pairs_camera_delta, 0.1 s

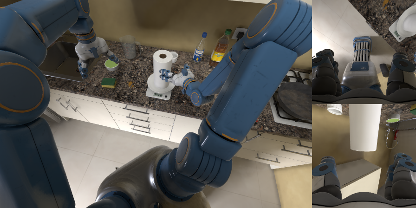R 97 -172 688, -42 -64 64, -90 36 -23, 115, tips 0 -72 116, 15 70 118, -15 68 119. L -227 -155 541, 0 53 85, 85 -45 28, 115, tips 0 72 116, 15 -71 117, -15 -71 117. Camera 758, 0 -53 -85

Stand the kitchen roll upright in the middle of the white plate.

done
